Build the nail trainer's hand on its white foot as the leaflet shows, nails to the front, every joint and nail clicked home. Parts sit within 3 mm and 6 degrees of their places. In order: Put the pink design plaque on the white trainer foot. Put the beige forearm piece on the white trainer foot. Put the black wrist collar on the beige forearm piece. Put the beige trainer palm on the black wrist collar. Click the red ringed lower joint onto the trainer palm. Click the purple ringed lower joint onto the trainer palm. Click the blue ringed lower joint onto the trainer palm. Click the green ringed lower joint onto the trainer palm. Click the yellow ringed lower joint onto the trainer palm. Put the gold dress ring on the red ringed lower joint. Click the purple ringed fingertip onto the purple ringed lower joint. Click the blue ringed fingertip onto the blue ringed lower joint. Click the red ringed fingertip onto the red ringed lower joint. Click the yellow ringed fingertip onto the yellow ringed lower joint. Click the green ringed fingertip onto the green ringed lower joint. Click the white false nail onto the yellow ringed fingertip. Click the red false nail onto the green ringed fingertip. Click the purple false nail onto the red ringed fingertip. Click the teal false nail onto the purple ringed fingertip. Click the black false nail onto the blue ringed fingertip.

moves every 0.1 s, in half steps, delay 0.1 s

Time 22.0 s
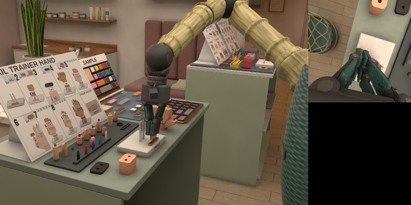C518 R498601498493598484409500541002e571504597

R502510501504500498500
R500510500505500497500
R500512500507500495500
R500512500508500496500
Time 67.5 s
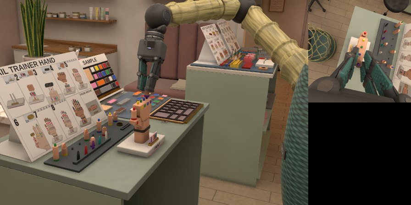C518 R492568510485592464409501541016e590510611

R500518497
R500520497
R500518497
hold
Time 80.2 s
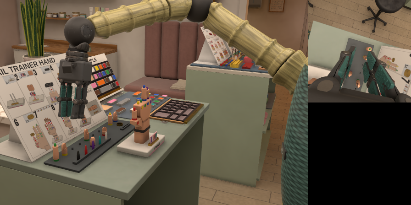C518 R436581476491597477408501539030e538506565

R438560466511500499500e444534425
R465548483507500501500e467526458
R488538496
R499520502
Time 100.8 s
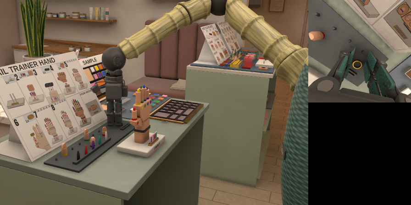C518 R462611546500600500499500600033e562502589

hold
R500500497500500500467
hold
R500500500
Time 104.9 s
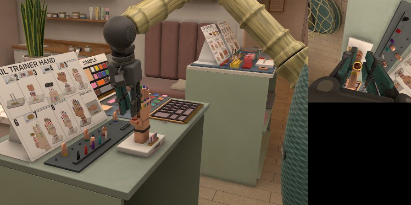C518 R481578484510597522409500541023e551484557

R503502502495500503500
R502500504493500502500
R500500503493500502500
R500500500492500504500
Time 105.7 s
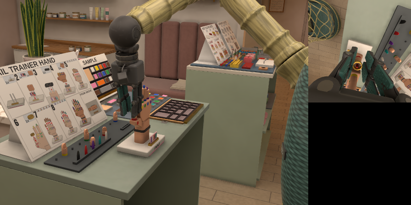C518 R481579485505599513409500541023e554485564

R502500501492500504500
R500502500490500503500
R500502500489500504500
R500502500489500504500
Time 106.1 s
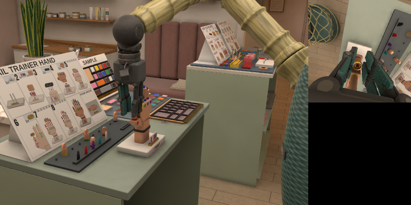C518 R482579485503600506409500541023e556487568

R502500501492500504500
R500500500495500503500
Re500508510
R500500500
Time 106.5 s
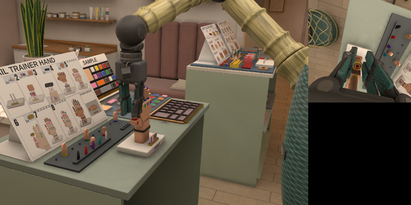C518 R482579486500600500409500541023e558488572

hold
R501502498
R501512498
R500526500
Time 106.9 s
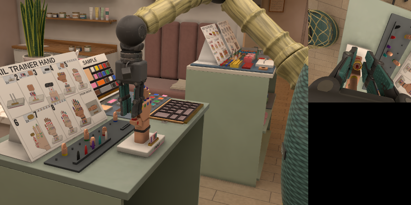C518 R482580486500600500409500541023e558489573

R500528500
R500520500
R501510498
hold
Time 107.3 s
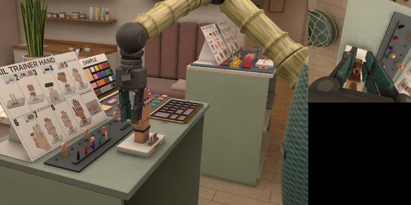C518 R481585486500600500409500541023e556491573

hold
R500500500
R500500500500500500510
hold
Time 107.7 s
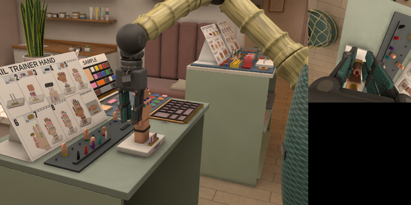C518 R482585486500600500409500541023e556491573

hold
hold
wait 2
R500482500
R500464500
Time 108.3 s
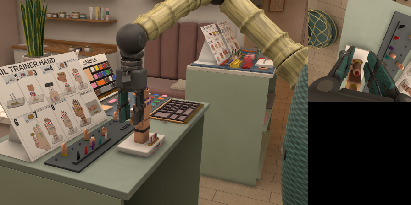C518 R482585486500600500409500541033e556491573

R501454498e512490502
R497452500500504500500e510490500
R477456507500522500500e509484489
R456468514500544500500e500482477
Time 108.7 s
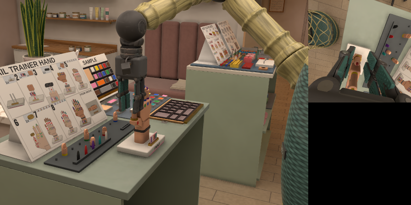C518 R481575486499600500410500544033e559488573

R437498519501568498500e486486466
R423526526501584498500e472492458
R419546528500586500500e465500457
R420556526500584500497e461506456
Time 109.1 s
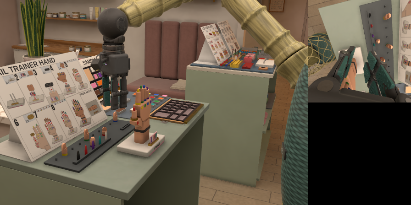C518 R466576491501600500445500584033e556485566

R426562526502582501500e459510455
R429566525502578501500e458514456
R437562522500568503500e460518461
R448558517500554503500e464520469
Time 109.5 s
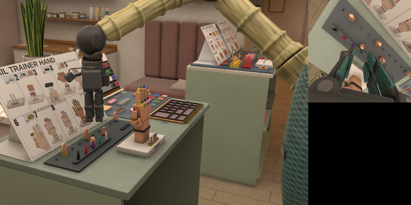C518 R450590497501600500502500600030e547488557

R471548510502532501500
R490536503
R501520498
hold
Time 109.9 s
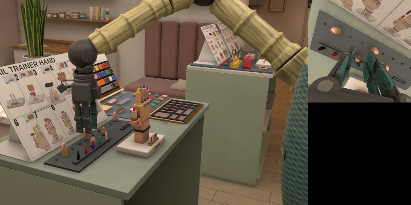C518 R445599499501600500522500598030e541492552

hold
hold
R500510500500508500497
R499522502500516500500
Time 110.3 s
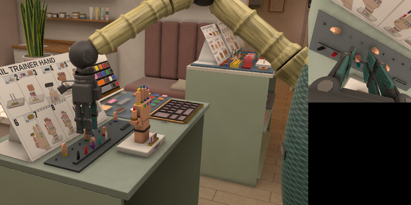C518 R445599499500600500522500597030e541492552

R499528502500512500500
R500528500
R500526500499502502500
R501522498e493512505
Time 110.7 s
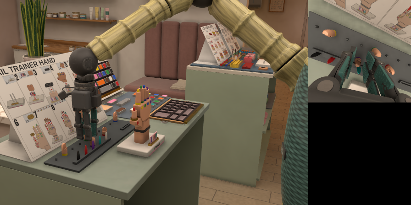C518 R445605499500600500529500596027e539493551

R501512498500500500500
hold
hold
R500498500500500500473
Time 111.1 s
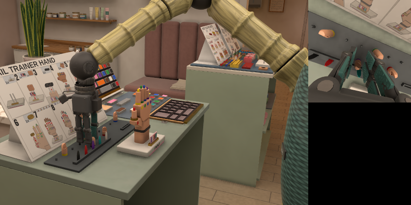C518 R445608499500600500530500596027e538494551

R500500500
hold
hold
hold
hold
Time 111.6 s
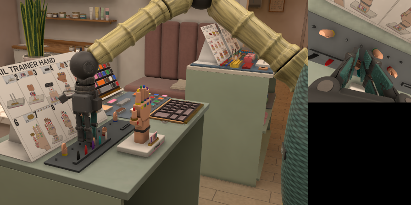C518 R445607499500600500530500596015e538494551

R500484500
R500466500500494500500
R498462493500466500500
R497472488500436500500e499518524
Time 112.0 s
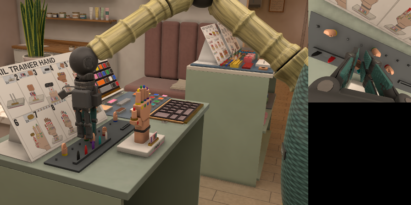C518 R445603499500600500525500597015e539493551

R494482485500418500500e492530529
R492488484500410500500e489534527
R492490484499408502500e487534526
R494492482499408502500e487534523
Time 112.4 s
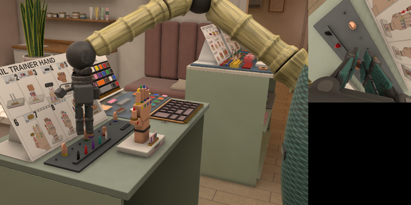C518 R443599496500600500463500593015e538498557

R494494482500408500500e486532517
R495494483500408500500e486534514
R492498484500408500500e486534514
R494502485499410502500e486534512
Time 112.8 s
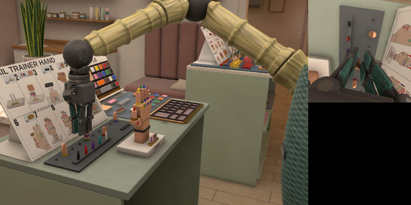C518 R442598492500600500412500547015e535505561

R496518486499422502500e485534509
R496532489500438500500e484536508
R498538493500466500500e486528504
R500536497e490518503
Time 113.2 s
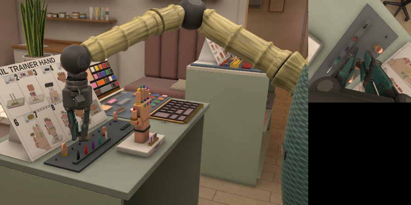C518 R441602489500600500400500495015e532513563

R501526498e494512501
R500516500
R500510500
hold
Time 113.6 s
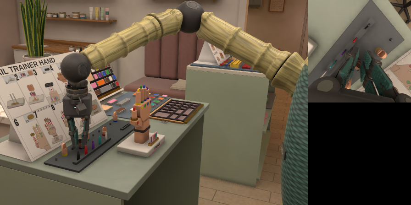C518 R441608489500600500400500494015e530516563

hold
R500502500500498500500
R500500500500498500514
R500500500500500500500
hold
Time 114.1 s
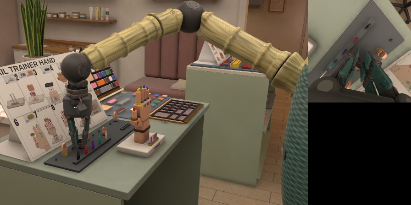C518 R441608489500600500400500493016e530516563

hold
hold
hold
R500482500
R500466500500504500500
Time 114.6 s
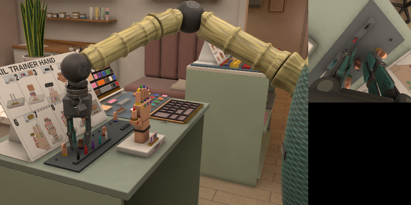C518 R441608489500600500400500494029e530516563

R500458500500522500500
R500464503500542500500e511474493
R501476506500566500500e512472492
R499486507500584500500e511468486
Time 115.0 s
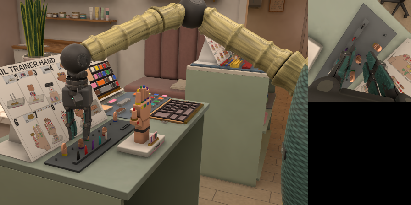C518 R441600490500600500401500510029e532511562

R501492506501592498500e511466480
R501492506501594498500e510464477
R501494508500594500500e511464476
R501494508500594500500
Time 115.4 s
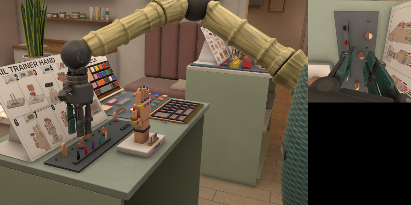C518 R441598491500600500429500570029e535504558

R502498507500594500500e510466472
R499498507501594498500
R499502507501592498500
R499506507500588500500e508472468
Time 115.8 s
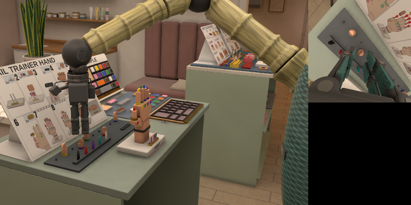C518 R441597493500600500492500600029e537496552

R502514504500562500500
R502522504500532500500
R500518503500512500500
hold
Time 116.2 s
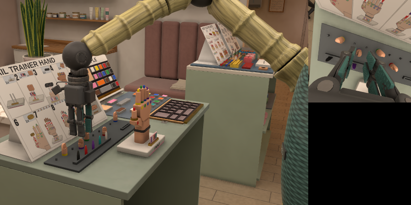C518 R441600495500600500539500592029e538492546

hold
hold
R497508498500488500493
R496516499500478500500
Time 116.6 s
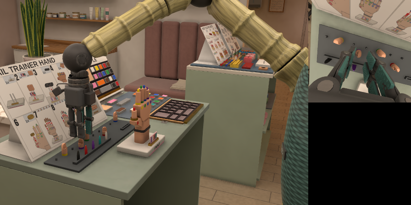C518 R441601495500600500540500592029e537492546

R497524500500484500500
R500526500
R501516498
hold
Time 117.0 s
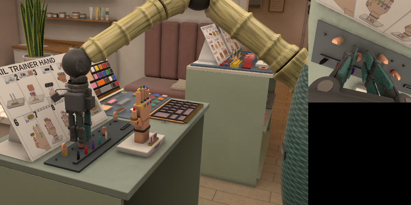C518 R441606495500600500530500595022e535495547

R500500500
R500500500500500500478
hold
hold
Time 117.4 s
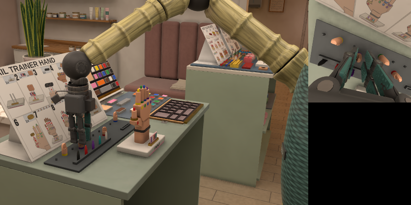C518 R440606495500600500530500595012e535495547

hold
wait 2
R500482500e505496507
R504460501500498500500e513488510
R520438503500484500500e529474521
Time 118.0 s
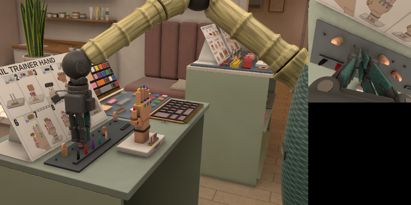C518 R440605495500600500530500595008e536495547

R538424507500468500500e544468532
R550416511500458500500e552466541
R556416513500454500500e555470546
R557416512501450498500e556474549
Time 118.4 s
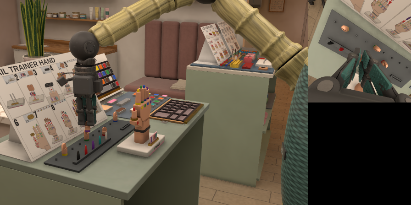C518 R448590496499600500510500600008e544489554

R558416513500450497500
R557416512500450497500
R558418513501450498500
R560418514501448498500e552488547
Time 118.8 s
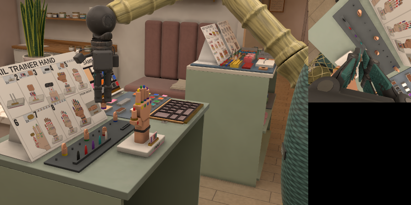C518 R460571499499600500472500596008e557483564

R563420514500446500500e551496551
R572432516500440497500e555502553
R578444518500434497500e552508557
R580470518501430498500e548518561
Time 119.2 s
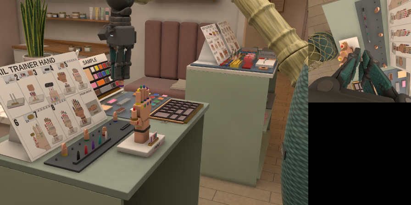C518 R474555502499600500436500577008e569481575

R573496517501436498500e538526558
R547518512500458497500
R518526504500482497500
R502520497
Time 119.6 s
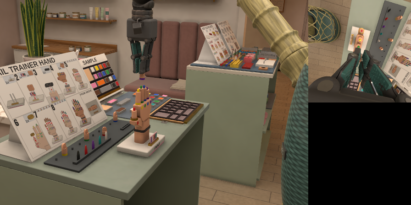C518 R489552506499600500409499543008e578486586

hold
hold
hold
R508504516500498503500
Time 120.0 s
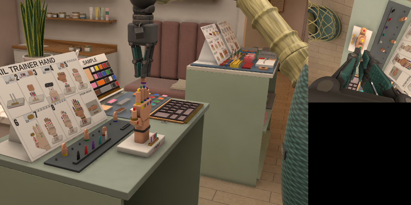C518 R489555505500600500409500541008e577486587

R515506530502498504500
R516510528
R509514517500500503500
R502516507
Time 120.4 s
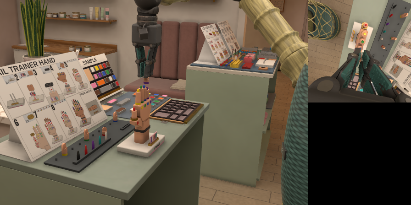C518 R492556510498600500408498540008e581487590

R502512501
R501510498
R498512499
R498514499
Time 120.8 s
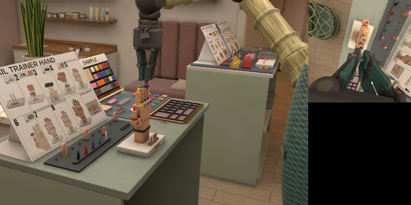C518 R492559511497600500408497540008e582488592

R500514500
R500518500e493510505
R498520499e492512507
R498518499
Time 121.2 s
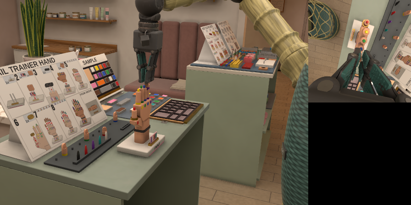C518 R492561511497600501408497540008e581489592

hold
hold
hold
R498506499
R498500499
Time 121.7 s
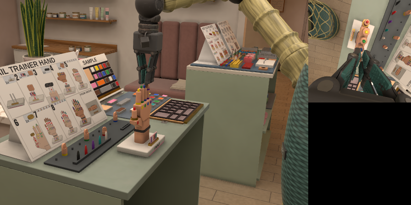C518 R492562511497600501408497540007e581490592

R500496500
R500492500
R501490498
hold
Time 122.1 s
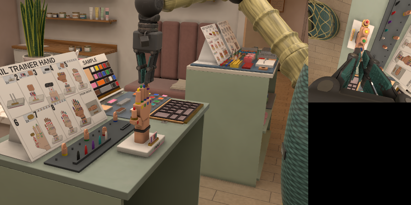C518 R492561511497600500408497540007e581490592

hold
hold
R500504500
R500508500500502500514
hold
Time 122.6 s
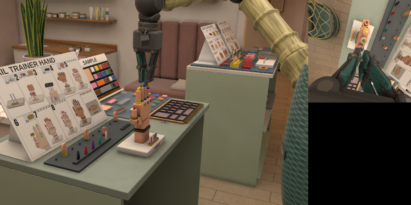C518 R492561511497600500408497540007e581489592

hold
R501498498
hold
hold
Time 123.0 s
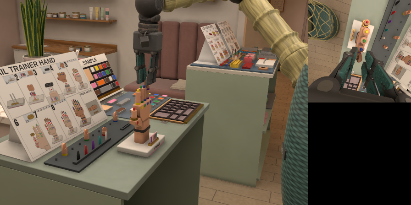C518 R492561511497600500409497541022e581489592

hold
hold
R500500497
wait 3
R500482500
R498466503
